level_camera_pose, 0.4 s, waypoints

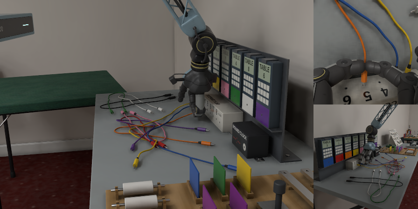R 127 387 1280, -6 96 28, -15 -28 95, 0, tips 0 -13 159, 30 101 174, 0 8 161, -30 100 174. Base. Camera 411, -1 27 96, 100 3 0
R532597570494596528485472595000t500500500i500500500m500500500r500500500 B500500500

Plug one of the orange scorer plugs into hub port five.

R532596570494596528485472595000t500519487i500499500m500473478
